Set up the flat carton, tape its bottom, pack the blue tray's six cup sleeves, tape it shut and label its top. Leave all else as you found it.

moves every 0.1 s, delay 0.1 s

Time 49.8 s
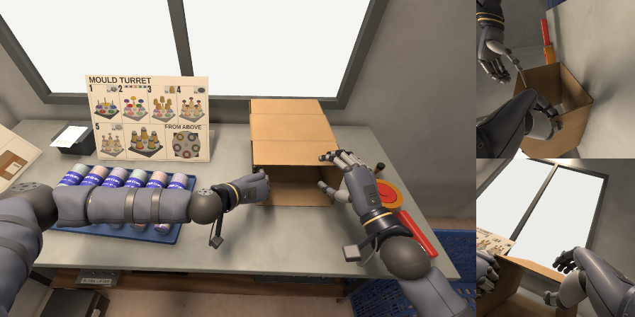C546 R551608336462547580502414551050t515514624i521579625m504579626r488580622l473582609e602624216 L510633349507553585400503506000t514461624i517449625m503449626r487450621l470451609e406591302 E504546

hold
hold
hold
R496500512500498500500t500505500i500495500m500494500r500495500l500494500
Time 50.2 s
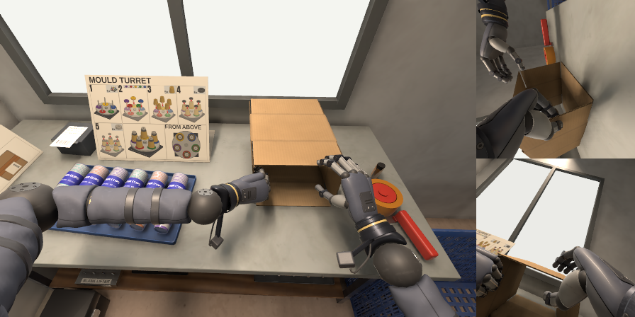C546 R550609336462545581503413550050t515514624i521579625m504579626r488580622l473582609e596627213 L510633349507553585400503506000t514461624i517449625m503449626r487450621l470451609e405591302 E504546

R492501523500495500500
R493501525i500495500m500494500r500495500l500494500
R495500522t500504500i500495500m500494500r500495500l500495500 Lt502473487r500501500
R496497518t500504500i500495500m500494500r500495500l500494500 L499498500499498497500
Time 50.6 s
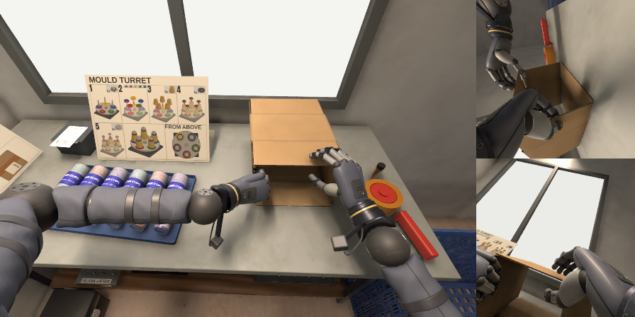C546 R547610344459545579501413550039t515519624i521574625m504572626r488575622l473575609e598627222 L510633349506553585400503506000t514461624i518449625m503449626r487450621l470451609e405591301 E504546

R497494514t500504500i500495500m500494500r500494500l500495500 L498495500498496494500
R499488511t500504500i500495500m500494500r500494500l500495500 L498490500496497496500e498495501
R500481510t500505500i500495500m500494500r500494500l500495500 L499483501494498499500r501503499e499481509
R501475512t500505500i500495500m500494500r500494500l500495500 L501477502492499501500
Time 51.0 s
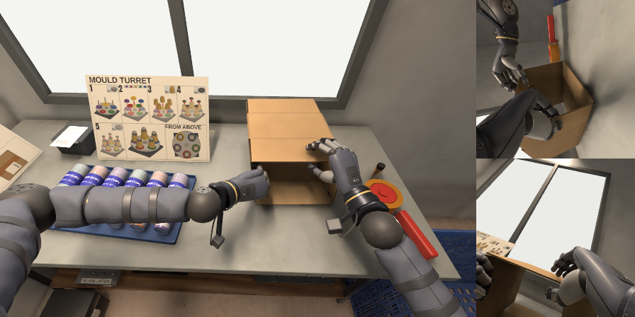C546 R546606351459545579501413550027t515524624i521567625m504564626r488567622l472568609e599627231 L510630349506557582400508502000t514461624i518449625m503449626r487449622l470450609e405592301 E504546

R502471514t500505500i500495500m500494500r500494500l500495500 L501473502490500502500
R501471515t500505500i500495500m500494500r500494500l500495500 L500470502489501502500
R501473516t500505500i500494500m500494500r500494500l500495500 L500469503488501502500t501473488l503502500
R501475516t500505500i500494500m500494499r500494500l500495500 L500470505487500502500
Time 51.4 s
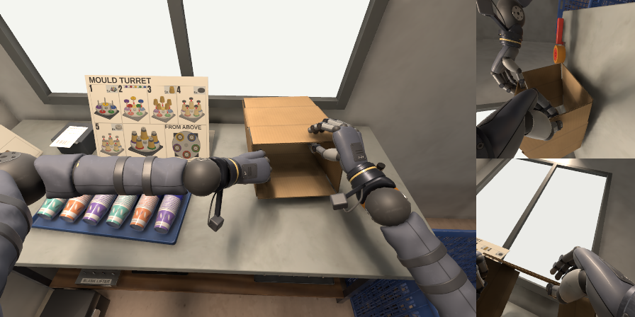C546 R547594357459545579501413550014t515530625i521561626m504557626r488560622l472562609e604622241 L510619350504568573400505501000t514461624i517448625m503449626r488450622l470451609e405577307 E504546

R501478515t500505500i500494500m500494499r500494500l500495500 L500471506487500502500
R502481514t500505500i500494500r500494500l500495500 L500473506488500502500l499500499
R502483513t500506500i500494500m500499500l500495500 L501475505489501502500
R501485511t500506498i500497499m500498499r500494499l500493500e502495509 L501479505490501502500e506473503
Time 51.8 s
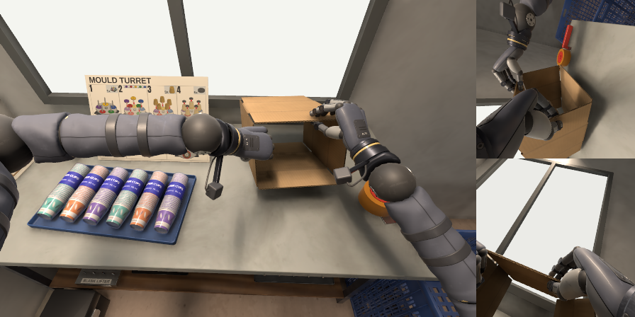C546 R547584364459545579501413550003t515535625i521554626m504552626r488553622l472556609e607617252 L510607352502581559400502500000t514461624i517448625m503449626r488450621l472452609e407561311 E504546

R501488510t501516494i500493496m500495497r500496498e506489514 L500482505491500501500m502507496l501501500e505478502
R501490509t503525489i499488493m501491495r501494497l501497500e507489513 L500486504493500501500
R501491507t503527487i499489493 L500489503494501501500
R501495504t503528488i499488495m501491496l501498499 L500493502
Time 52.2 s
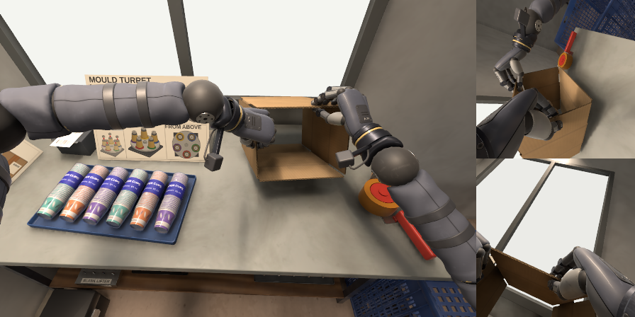C546 R548579368459545579500413550000t515537624i521550624m504551625r487551622l472551610e609612258 L510600354501587549400500501000t514461624i517448625m505449625r488450621l472452609e409551312 E504546

R500498501t503526488i499488495
hold
Lm500508496r500501500l499500500
Rm500491495
hold
R500497500499500500500 L500498499499499499500
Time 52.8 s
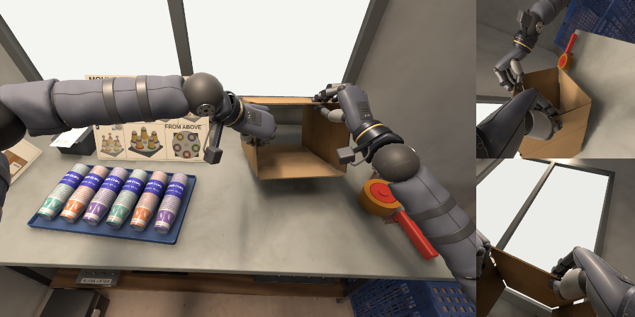C546 R548578369459545579500413550000t516538624i521551625m504551625r488551622l472551609e610611259 L510599354501588547400500502000t514461624i517448625m504449625r488450622l471452609e410550312 E504546

R499485500494498499500 L501487497494498499500
R499473500489496499500 L502474494489496498500
R499468503486495498500 L502468493486495497500
R498469507484495497500 L501467493484494497500
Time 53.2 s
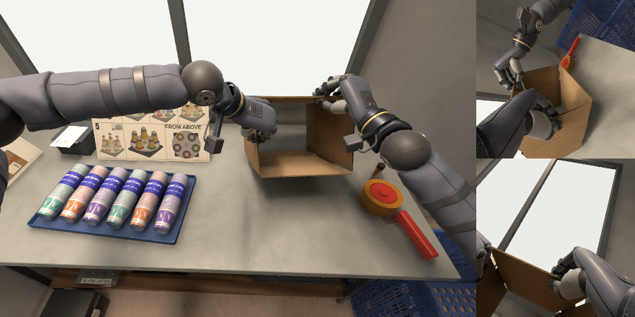C546 R548573369457552574497418557000t516538624i521551625m504550625r488550621l472550609e616601263 L510593352501592539400502499000t514461624i517448625m504449626r487450622l471451609e410548312 E504546

R497473510483495497500 L501470494484493497500
R496478511483494497500 L500474495484493496500e504490500
R495484512484494498500 L500478495483494496500
R494488512484494498500 L500480496483494497500
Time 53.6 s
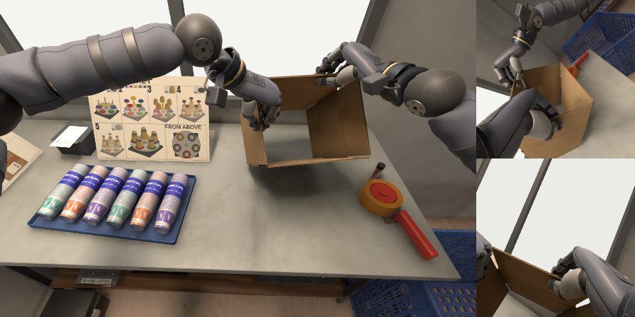C546 R546562372455571554487435575000t516538624i521551625m504550625r488550621l472550609e620580275 L511580349503599516401505488000t514461624i517448625m504449626r487449622l471451609e412543312 E504546

R493494512483494497500 L500486497484493497500i502517493m500507497r500503498
R492500512483494497500 L500490497484493497500
R491506512484494497500 L499495498483494497500
R490510511484494497500 L498497499483494496500t502473487i501515493r501502499
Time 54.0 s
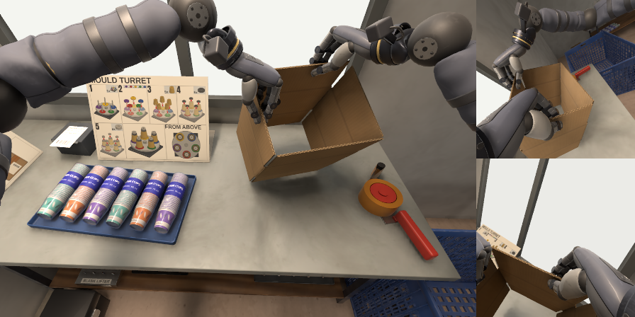C546 R543561377455584530477456587000t516538624i521551625m504550625r488550621l472550609e614570286 L511573346508599491403505478000t514461624i519448626m503449626r487450622l471451609e414543313 E504546

R490514511483495497500 L498501499483493496500
R490518510483495497500 L497504499484493497500i498511495m501506496e499508501
R489521508484495497500 L497507499484494497500t501472487i494503499m501505497l501502499e498508500
R489523507485495498500 L497509499485495497500i495505498
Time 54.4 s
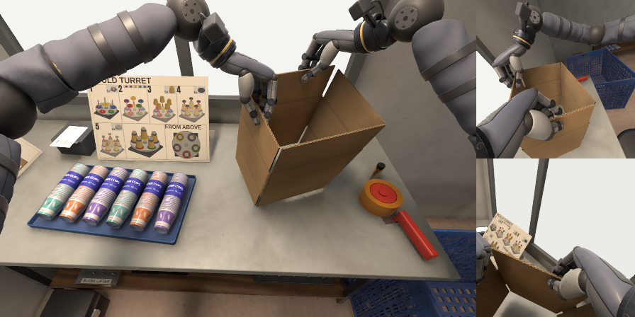C546 R539567381458591503467481592000t516538624i521551625m504550625r488550621l472550609e604566295 L511573345515593467406503467000t516462624i526450625m503450626r487450621l471451609e415547313 E504546

R492519506488496498500 L498508500488495497500i497512495
R495513504492498498500 L499505500492496498500i498515493m501508496
R498506501 L499502499
R500501500499501500500
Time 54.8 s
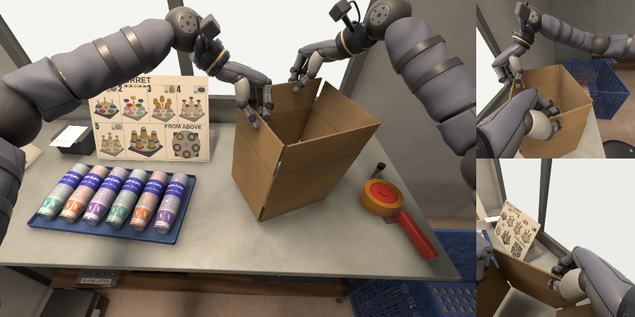C546 R535576382461591484460499592000t516538624i521551625m504550625r488550621l472550609e595564301 L510576344521585452408501461000t515461624i522447626m504448626r487449622l471451609e414550313 E504546

L501500498499500500500t502474488i497513495
Ri499489495m501491495r500497499l499499500
R500499500
L499500500i499515494 B499500500
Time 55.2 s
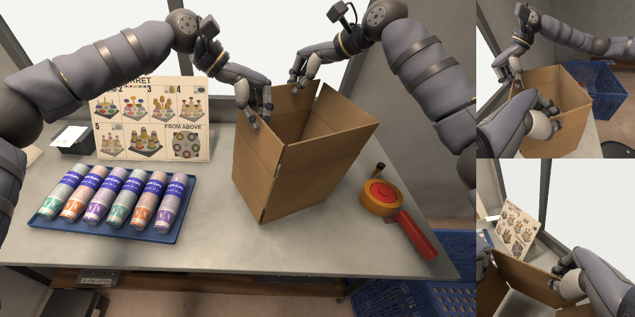C546 R535576383461591483460500592000t516538624i521551625m504550625r488550622l472550609e594564302 L510576344521585451408500461000t515461624i521447626m504449626r487449622l471451609e414551314 E504546

Rt502526488r501496498l500498499 B490500502
B476500505
Li496511495l501502499 B464500508
B461500509
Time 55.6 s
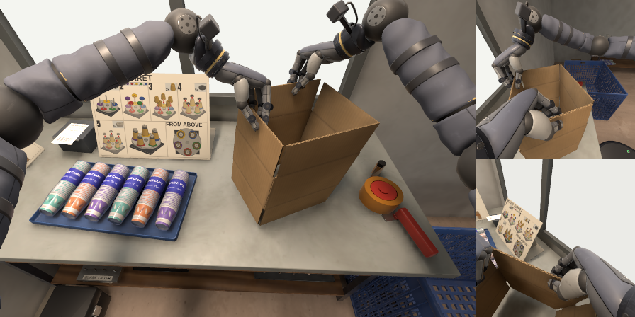C547 R535577382461590483460501592000t515538624i520551625m504550625r487550621l471550609e594564299 L510577343521584450408500461000t516461624i525448626m504449626r487450622l472451609e414551311 E504546

B467500508
Li497513495m500507497 B481500505
hold
hold
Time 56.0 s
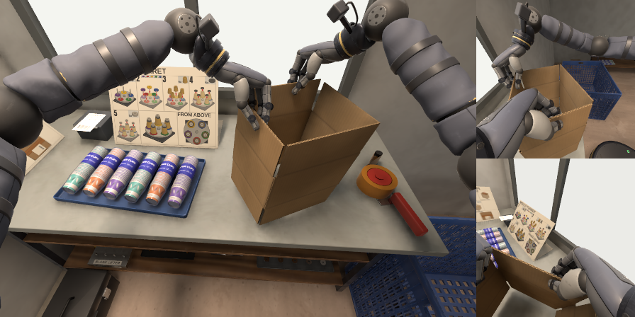C546 R535574383461591484460499592000t515538624i520551625m504550625r487550621l471550609e595564305 L510575345521585452408501461000t515461624i522447626m504449626r487450622l471451609e414551317 E504546

Li498514494m501506497
hold
Rl501498500
hold
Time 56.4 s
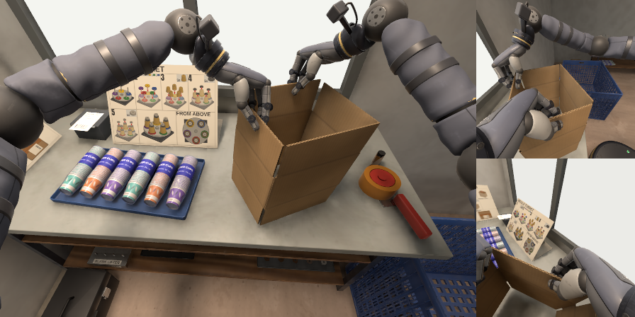C546 R535577382461591483460500592000t515538624i520551625m504550625r487550621l471550609e594564301 L510576344521584451408500461000t515461624i522448626m504449626r487449622l471451609e414551313 E504546

hold
hold
hold
R500500498499500496500 L501502498499499496500
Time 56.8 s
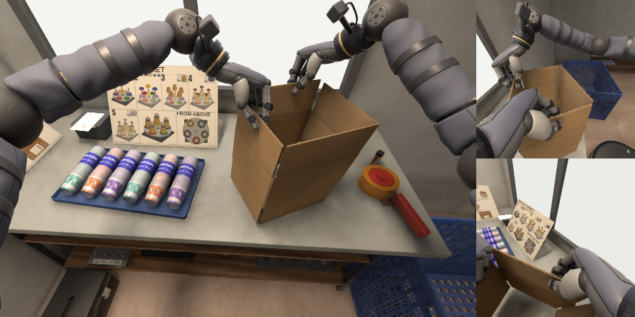C546 R535576382461591483460500592000t515538624i520551625m504550625r487550621l471550610e594564301 L510576344521585451408500461000t515461624i522448626m504449626r487449622l471451609e414551313 E504546

R500502499497500493500 L501506498498499492500
R499506501497500494500 L500510500497499493500
R499509501498500496500 L500512501
R501509500 L501510500
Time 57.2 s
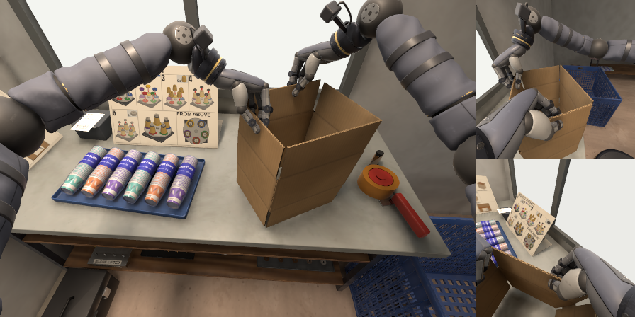C546 R535578383468593480459505591000t515538624i520551625m504550625r487550621l471549610e592562303 L510578344528581449409507460000t515461624i523448626m504449626r487450622l471452609e412556313 E504546

R502507499i500490496m501490495l501497499 L502508498500500499500
R501503499 L501504498t502474489l502502499
hold
hold
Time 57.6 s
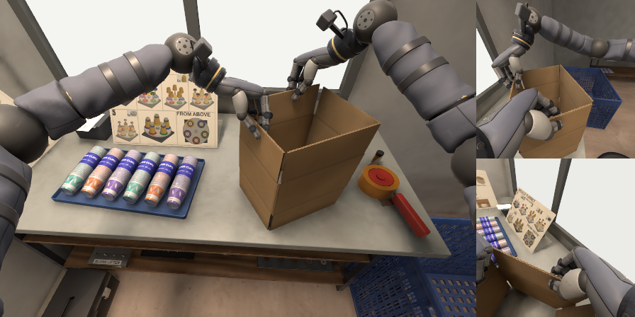C546 R535581382469593480459506591000t515537624i522550625m503550625r487550621l471549609e592563303 L511582344529581449409508460000t515461624i523448626m504449626r487450621l472452609e412558313 E504546

hold
R500501500500501500500 L500500500500500500500
hold
hold
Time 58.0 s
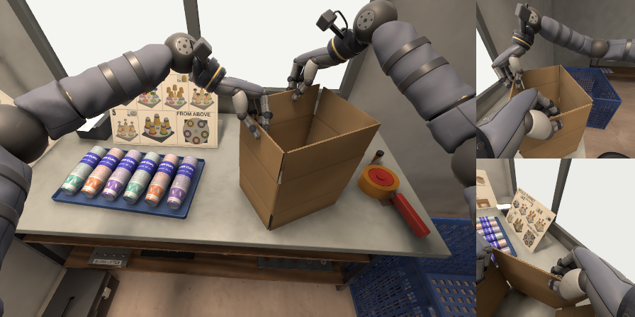C546 R536581382470593480459506591000t515537624i522550625m503550625r488550621l471549609e592563303 L511582344529581449408508461000t515461624i523448626m504449626r487450621l472452609e412558313 E504546

hold
R499501500500500500500t502523491i498492497m502492496r500498499l501498499 Lt502478490i497513494m501505497
Rt501510497i499497499m501497499r500499500l501499500 Lt501491497i499505498m500502499r500501500l501501500
Rt500499500i501500500m499500500r500501500l500501500 Lt500501500i501500500m500499500r500499500l500499500
Rt500498500i501502500m499502500r500502500l499502500 Lt500502500i501498500m500498500r500498500l500498500
Rt500498499i501504500m499503499r500504500l499503500 Lt500503500i501497500m500497500r500496500l500497500
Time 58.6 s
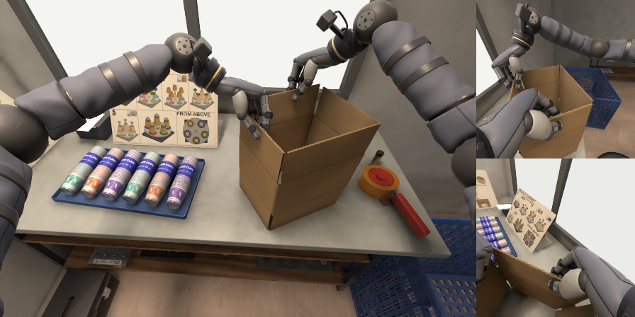C546 R536581383470593480459506591000t515536624i522551625m503550625r487550622l472549610e592563303 L511582344529581449408508461000t515462624i522447626m504448626r487449622l472451609e412559313 E504546

R500500500t500497499i500506500m500504499r500505500l500505500 Lt500503500i500495500m500496500r500495500l500496500
Rt500490500i500513501m500514500r500509500l499517501 Lt500510500i500488500m500489500r500488500l499486500
Rt500488500i499514500m501513500r500512500l500519500 Lt500516500i499484500m500483500r500485500l500478500
Rt500493501i499511500m501513501l501511500 Lt500522500i499483500m500482500r500476500l501478501
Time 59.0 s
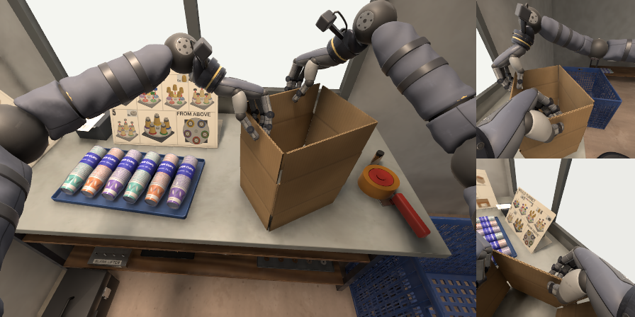C546 R535581382470593480459506591012t515531624i522558625m503557624r487556621l471557610e592564303 L511582344529581449409508460011t515467625i523440626m504442626r487443622l471445609e412558313 E504546

Rr500509500l501507499 Lt500525500i499476500m500474500r500474500l499474500
R500500500l501503499 Lt500525500i499473499m500472499r500472500l499475497
Rt500501500 Lm500479499r500483500l500481495
Lt500509499i500489499m500489499r500489499l502490496
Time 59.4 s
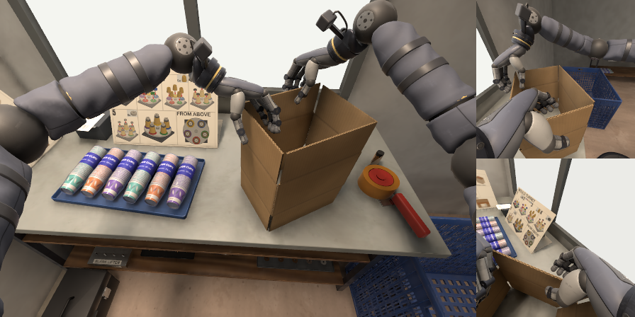C546 R536581382470593480459506591031t515524625i521569625m503569625r487569621l472571609e592564303 L511582344529581449409508460070t515496625i521412626m504412626r487411622l470411609e412558313 E504546

hold
Ll501498499
Lt500501500r500499500
R500499500
R500495500 L500500500502499502500
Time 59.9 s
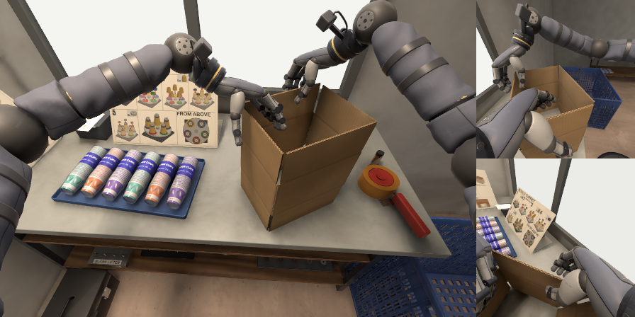C546 R536581382470593480459506591030t515524624i521569625m503569625r487570621l472572609e592564303 L511582344529581449409508460090t515505624i521400625m504401625r487400621l472401605e412558313 E504546

R500490500 L501501499504498503500
R499484502 L501500499506498504500
R498477504 L501499499506498504500
R501471497 L501499500506498504500
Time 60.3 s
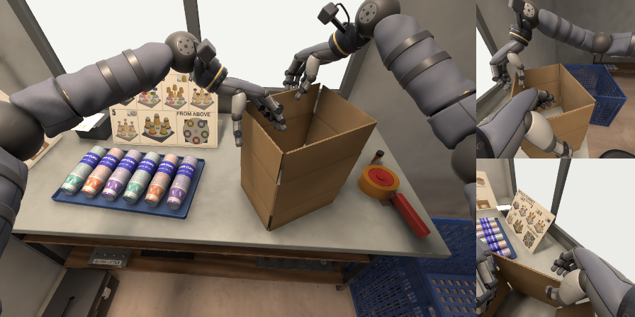C546 R535577383469593480459506591030t515524624i521569625m503569625r487570621l472572609e591561304 L511582344527584454409507459090t515506624i521400625m504401625r487400621l472401605e411556313 E504546

R508467486 L502500500505499504500
R525474482502497500500 L503499499505499504500
R540485484504493501500 L504499499506498504500
R549494487505491502500 L503500500506498504500
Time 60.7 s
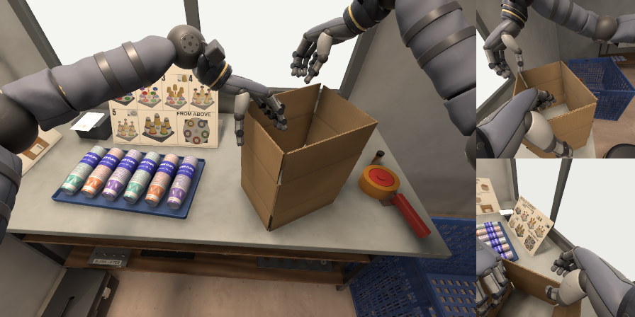C546 R540564379470594481458505590030t515524624i521569625m503570625r487570621l472572609e595556302 L512582344523589461410505457090t515506624i521400625m504401625r487400621l472401605e412553313 E504546

R551498490505491503500e527504482 L503500501506498504500
R549500491505491503500 L503500501506498504500
R547500491505491502500 L503499500506499504500
R538499492504493501500 L503499500505499504500
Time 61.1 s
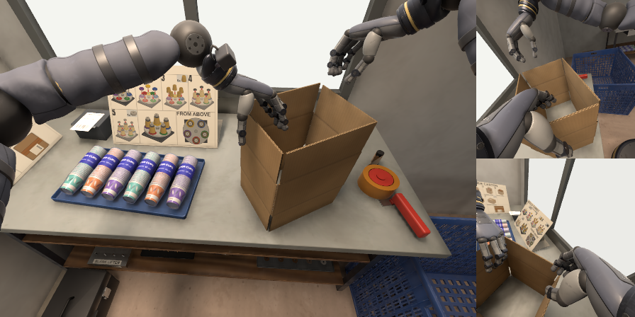C546 R562563374469594485446496584030t515524624i521569625m503570625r487570621l472572609e605558295 L513582345518594471411503454090t515506624i521400625m504401625r487400621l472401605e412548313 E504546

R527499495503495501500 L503499500505498504500
R514500498 L502500500506498503500
R504500499500499500500 L502500501506499503500
L503500501506499504500e506487500
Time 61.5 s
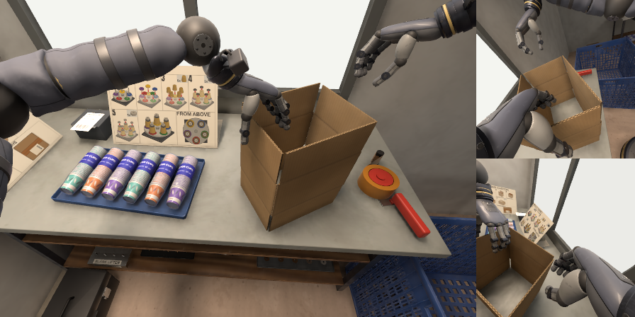C546 R574563372468594487439491579030t515524624i521569625m503570625r487570621l472572609e609558292 L514582345513597479412502453090t515506624i521400625m504401625r487400621l472401605e413545313 E504546

L504500500506498504500
L504499500506498504500
L504499501505498504500
L503500501505498504500
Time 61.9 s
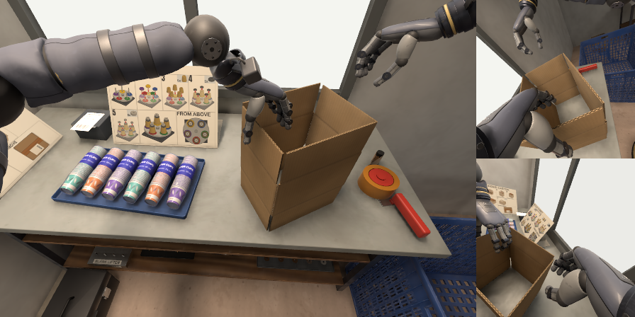C546 R575563372468594486439491579030t515524624i521569625m503570625r487570621l472572609e609558292 L515582346508599488413501451090t515506624i521400625m504401625r487400621l472401605e415540313 E504546

L503500501506499504500
L504500500506499504500
L504500500505498503500
L503500501504499502500
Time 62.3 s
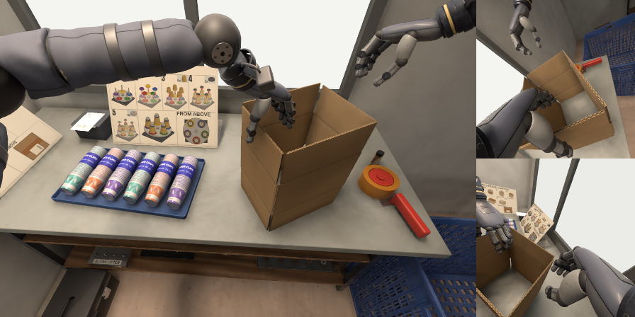C546 R574563372468594486439491579030t515524624i521569625m503570625r487570621l472572609e609558292 L517582347502600497414500449090t515506624i521400625m504401625r487400621l472401605e418536312 E504546

hold
hold
R496514500500499500500t500503500i500497500m501497500r500498500l500497500 L500500500500499500500
R492528499t500505500i500495500m501495500r500496500l500495500 L500500499
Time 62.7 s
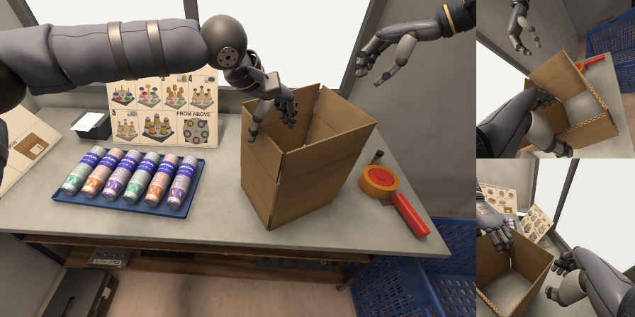C546 R574563372468594486439491579030t515524624i521569625m503570625r487570621l472572609e609558292 L517582347500600500415500448090t515506624i521400625m504401625r487400621l472401605e419535313 E504546

R491535499500499500500t500505500i500495500m500495500r500496500l500495500 L501500499500499500500
R490533499500499500500t500505500i500495500m500495500r500496500l500495500 L502500500
R486525496500499500500t500504500i500495500m500495500r500496500l500495500 L505500501500499500500
R482515493t500504500i500495500m500495500r500496500l500495500e504510495 L508500503
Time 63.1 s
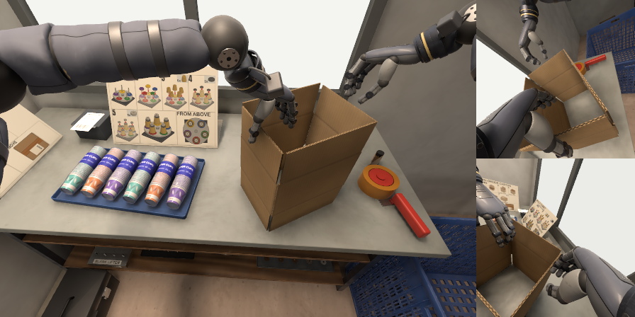C546 R571575371469594486438491578020t515529624i521564625m504565625r487566621l472567609e610567290 L518582347500600500415500447090t515506624i521400625m504401625r487400621l472401605e420534313 E504546

R480509491t500504500i500495500m500495500r500496500l500495500e504506496 L510499504
R479507490t499504500i500495500m500495500r500495500l500495500e504507494 L511499505
R479509489t499504500i500496500m500495500r500495500l500495500 L513501507
R481512487t500505500i500496501m500494500r500495500l500495500 L515503509t500496501
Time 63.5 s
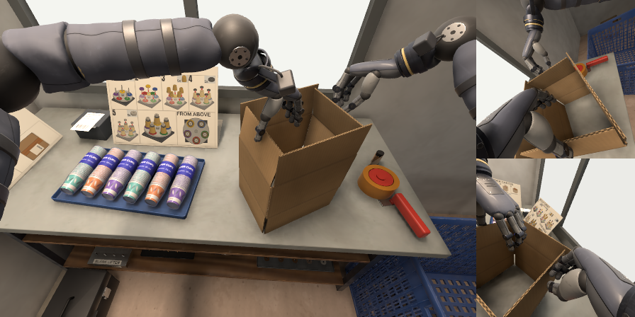C546 R562581368469594486438491578007t515535624i521555625m504557626r487560621l472559609e612571288 L522582349500600500416500446093t515509624i521400625m504401625r487400621l472401605e424534314 E504546

R484515486t500505500m500494500r500495500l500495500 L517505510t500493502
R488517485t500505500i500498500r500495500 L519507512500500500500t501491502
R494518484t500503499i500498499m500499499r500496500 L516510515t501489503
R498519483t501512495i500494497m500497498 L512513517t501487503e517507504
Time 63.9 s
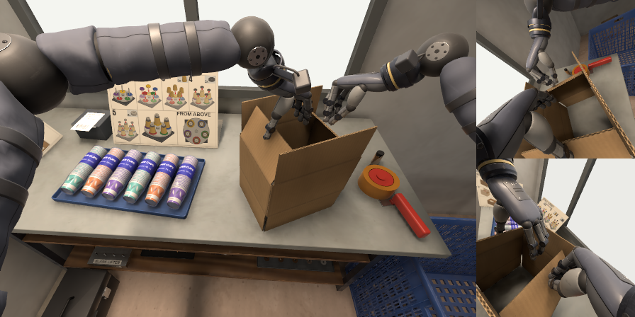C546 R556587362469594486438491578000t515539625i521551626m504551626r487553622l472553609e615575284 L529584353500600500416500446096t514513623i521400625m504401625r487400621l472401605e432536316 E504546

R501519483t501506498i500497499m500499499 L509515519t501487503
R502518485t501504499m500499500 L508517519t500488502
R502514490 L506521516t499489502
R501511495 L505523513t498490501
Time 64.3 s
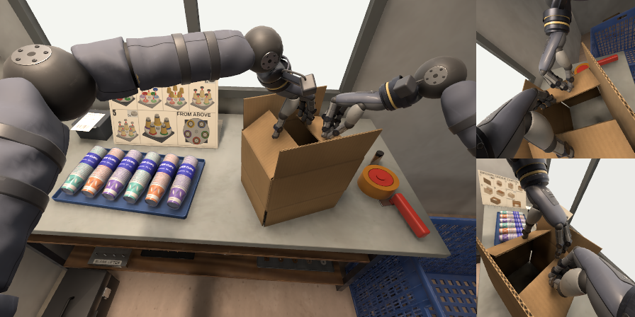C546 R555593356468594487438490578000t515542624i521552626m504550624r487551621l472553609e619579278 L533590361500600499416499446091t517507624i521400625m504401625r487400621l472401605e439541318 E504546

R501509498t502514494i499491496m500497499 L504523510t497492501
R501507499t503525489i499485494m500494498 L502521508
Rt504529485i498483492m501493496 L501515505t497495501
Rt504527486 Lt497497501m501499501
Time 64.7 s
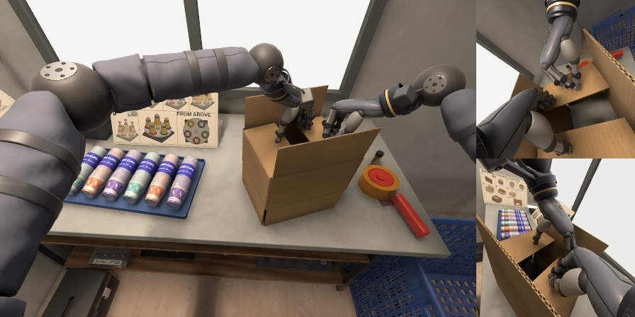C546 R556596354469594486437491577000t515543623i521551625m504549625r487551621l472553609e620580276 L535597364500600500416500446086t516502625i521400625m504402625r487400621l472401605e442546319 E504546

Rt502511495i495493497m501496498 Lm501498501
Rt504520489i496488494m500492496 Lt497498500m501497501
Ri497486493 Lt498500500
Rt504514493i498490495m501494497
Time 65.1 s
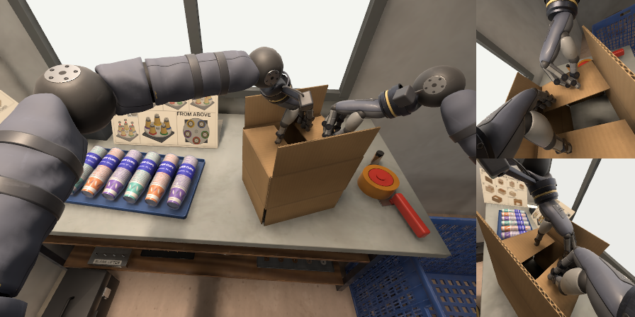C546 R556596354469594486437491578000t513550621i522548625m504550625r487551621l472553609e620580276 L535599365500600500416500446085t515501626i521400625m504402625r487400621l472401605e442547319 E504546

Rt503505497i500495498m501497499 Lt498501499m500497500
R500500502t502496500i501500500m501499500 Lt498502499
Rt500494501i501502501m500500501 Lt498502499
Rt500494501 Lt498503499
